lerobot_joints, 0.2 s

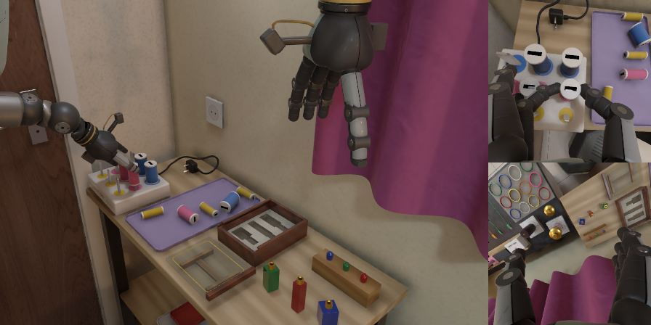R joints 120 22 -118 101 -69 25 76, 529 -110 452, 0 0 -100, 0 100 0, 126, tips 0 -75 145, 23 74 147, 0 74 147, -23 74 147. L joints -46 1 38 113 -27 -28 119, 258 501 116, 59 25 -77, 41 -91 1, 23, tips 0 22 144, 23 -79 145, 0 -18 146, -23 -78 145. Torso joints 924. Base. Camera 283 -573 673, 24 85 -47, 96 -27 0
{"right_j1.pos": 120.4, "right_j2.pos": 21.9, "right_j3.pos": -118.3, "right_j4.pos": 100.5, "right_j5.pos": -69.1, "right_j6.pos": 24.6, "right_j7.pos": 76.1, "right_grip.pos": 100, "right_thumb_x.pos": 0.0, "right_thumb_y.pos": -75.3, "right_thumb_z.pos": 145.1, "right_index_x.pos": 23.0, "right_index_y.pos": 73.7, "right_index_z.pos": 146.7, "right_middle_x.pos": 0.0, "right_middle_y.pos": 73.7, "right_middle_z.pos": 146.7, "right_ring_x.pos": -23.0, "right_ring_y.pos": 73.7, "right_ring_z.pos": 146.7, "left_j1.pos": -45.5, "left_j2.pos": 1.3, "left_j3.pos": 38.4, "left_j4.pos": 112.9, "left_j5.pos": -26.8, "left_j6.pos": -27.6, "left_j7.pos": 119.2, "left_grip.pos": 18, "left_thumb_x.pos": 0.0, "left_thumb_y.pos": 22.0, "left_thumb_z.pos": 144.3, "left_index_x.pos": 23.0, "left_index_y.pos": -79.3, "left_index_z.pos": 144.8, "left_middle_x.pos": 0.0, "left_middle_y.pos": -18.3, "left_middle_z.pos": 145.5, "left_ring_x.pos": -23.0, "left_ring_y.pos": -78.2, "left_ring_z.pos": 144.7, "t1.pos": 924.4, "forward.pos": 0.0, "left.pos": 0.0, "turn_left.pos": 0.0}

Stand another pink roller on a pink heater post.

{"right_j1.pos": 120.4, "right_j2.pos": 21.9, "right_j3.pos": -118.3, "right_j4.pos": 100.5, "right_j5.pos": -69.1, "right_j6.pos": 24.6, "right_j7.pos": 76.1, "right_grip.pos": 100, "right_thumb_x.pos": 0.0, "right_thumb_y.pos": -75.3, "right_thumb_z.pos": 145.1, "right_index_x.pos": 23.0, "right_index_y.pos": 73.6, "right_index_z.pos": 146.8, "right_middle_x.pos": 0.0, "right_middle_y.pos": 73.6, "right_middle_z.pos": 146.8, "right_ring_x.pos": -23.0, "right_ring_y.pos": 73.6, "right_ring_z.pos": 146.8, "left_j1.pos": -44.6, "left_j2.pos": 3.4, "left_j3.pos": 38.4, "left_j4.pos": 112.8, "left_j5.pos": -29.5, "left_j6.pos": -32.1, "left_j7.pos": 122.1, "left_grip.pos": 6, "left_thumb_x.pos": 0.0, "left_thumb_y.pos": 2.2, "left_thumb_z.pos": 136.5, "left_index_x.pos": 23.0, "left_index_y.pos": -79.4, "left_index_z.pos": 144.8, "left_middle_x.pos": 0.0, "left_middle_y.pos": 10.5, "left_middle_z.pos": 131.6, "left_ring_x.pos": -23.0, "left_ring_y.pos": -77.8, "left_ring_z.pos": 144.8, "t1.pos": 924.4, "forward.pos": 0.0, "left.pos": 0.0, "turn_left.pos": 0.0}
